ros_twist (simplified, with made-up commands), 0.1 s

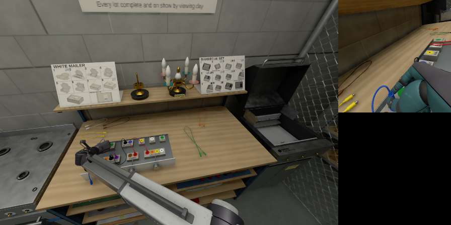R 720 494 76, 73 26 -63, 31 -95 -4, 0, tips 14 41 122, 16 63 122, 6 33 75, -8 30 70, -17 31 62. Base. Camera 38 153 825, 77 -18 -61, -23 -97 0

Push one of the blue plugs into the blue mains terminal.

twist: {linear: {x: 0.001, y: -0.002, z: -0.007}, angular: {x: 0.00, y: 0.00, z: 0.00}}
gripper: {position: 0.000}
thumb: {thumb_x: 0.000, thumb_y: 0.000, thumb_z: 0.000}
index: {index_x: 0.000, index_y: 0.000, index_z: 0.000}
middle: {middle_x: 0.000, middle_y: 0.000, middle_z: 0.000}
ring: {ring_x: 0.000, ring_y: 0.000, ring_z: 0.000}
little: {little_x: 0.000, little_y: 0.000, little_z: 0.000}
cmd_vel: {linear: {x: 0.000, y: 0.000}, angular: {z: 0.00}}
